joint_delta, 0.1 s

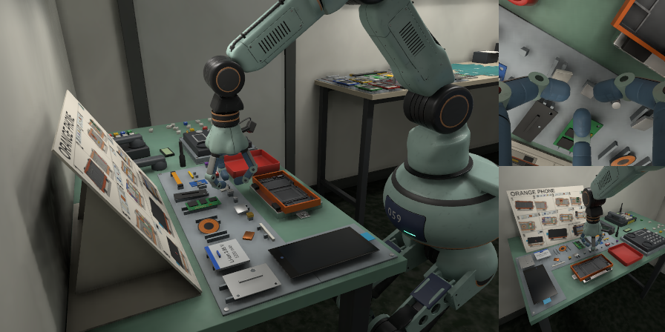R joints 7 21 93 -3 54 -95, 502 -76 28, 0 -7 -100, -1 100 -7, 25, tips 0 -21 132, 17 10 132, -18 10 133. Torso joints 119. Base. Camera 739 673 394, -34 -86 -38, -92 38 -4

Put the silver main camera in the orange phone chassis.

R500503502500495502499t500500500i500500500m500500500 B500500500
